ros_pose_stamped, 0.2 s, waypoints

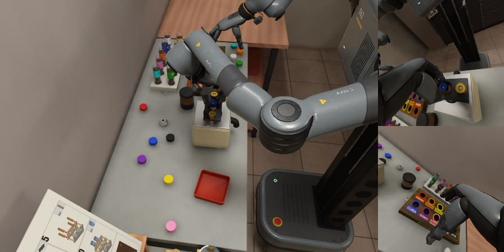R 489 -261 996, 0 0 -100, 100 0 0, 96, tips 17 -13 122, 29 106 123, 6 107 125, -18 107 121. L 508 47 983, 0 0 -100, 83 56 1, 25, tips 16 -26 123, 25 -67 125, 6 -67 125, -13 -40 67. Base. Camera 472 717 1642, 12 -64 -76, -99 -16 -2
right_pose: {position: {x: 0.4895, y: -0.2606, z: 0.9956}, orientation: {x: 0.707, y: 0.707, z: 0.001, w: 0.001}}
right_gripper: {position: 0.0960}
right_thumb: {thumb_x: 0.0169, thumb_y: -0.0127, thumb_z: 0.1219}
right_index: {index_x: 0.0291, index_y: 0.1060, index_z: 0.1235}
right_middle: {middle_x: 0.0056, middle_y: 0.1070, middle_z: 0.1246}
right_ring: {ring_x: -0.0180, ring_y: 0.1068, ring_z: 0.1211}
left_pose: {position: {x: 0.5078, y: 0.0474, z: 0.9831}, orientation: {x: 0.467, y: 0.884, z: 0.003, w: 0.001}}
left_gripper: {position: 0.0248}
left_thumb: {thumb_x: 0.0164, thumb_y: -0.0261, thumb_z: 0.1233}
left_index: {index_x: 0.0254, index_y: -0.0674, index_z: 0.1245}
left_middle: {middle_x: 0.0056, middle_y: -0.0675, middle_z: 0.1247}
left_ring: {ring_x: -0.0131, ring_y: -0.0404, ring_z: 0.0666}
base: {forward: 0.0000, left: 0.0000, turn_left: 0.000}

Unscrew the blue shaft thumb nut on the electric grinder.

right_pose: {position: {x: 0.4892, y: -0.2605, z: 0.9961}, orientation: {x: 0.707, y: 0.707, z: 0.002, w: 0.001}}
left_pose: {position: {x: 0.5075, y: 0.0488, z: 0.9819}, orientation: {x: 0.613, y: 0.790, z: 0.007, w: -0.003}}
left_gripper: {position: 0.0237}
left_thumb: {thumb_x: 0.0163, thumb_y: -0.0264, thumb_z: 0.1233}
left_index: {index_x: 0.0252, index_y: -0.0671, index_z: 0.1245}
left_middle: {middle_x: 0.0056, middle_y: -0.0655, middle_z: 0.1247}
left_ring: {ring_x: -0.0131, ring_y: -0.0404, ring_z: 0.0670}
